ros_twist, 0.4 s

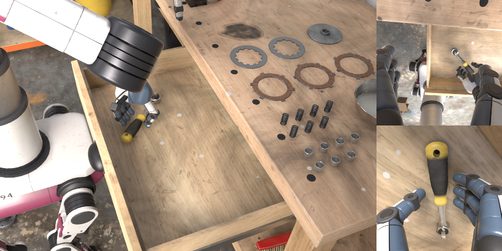R 378 -172 28, 0 0 -100, -71 71 0, 44, tips 0 -31 145, 23 30 147, 0 30 147, -23 30 147. L 531 -12 274, 0 0 -100, 0 -100 0, 126, tips 0 76 145, 23 -74 147, 0 -74 147, -23 -74 147. Camera 199 -941 844, 27 63 -73, 93 -37 3

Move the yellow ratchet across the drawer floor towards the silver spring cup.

right_twist: {linear: {x: 0.001, y: -0.001, z: -0.018}, angular: {x: 0.00, y: 0.00, z: 0.00}}
right_gripper: {position: 0.043}
right_thumb: {thumb_x: 0.000, thumb_y: 0.006, thumb_z: 0.000}
right_index: {index_x: 0.000, index_y: -0.005, index_z: 0.000}
right_middle: {middle_x: 0.000, middle_y: -0.006, middle_z: 0.000}
right_ring: {ring_x: 0.000, ring_y: -0.005, ring_z: 0.000}
left_twist: {linear: {x: 0.000, y: 0.000, z: 0.000}, angular: {x: 0.00, y: 0.00, z: 0.00}}
left_gripper: {position: 0.126}
left_thumb: {thumb_x: 0.000, thumb_y: 0.000, thumb_z: 0.000}
left_index: {index_x: 0.000, index_y: 0.000, index_z: 0.000}
left_middle: {middle_x: 0.000, middle_y: 0.000, middle_z: 0.000}
left_ring: {ring_x: 0.000, ring_y: 0.000, ring_z: 0.000}
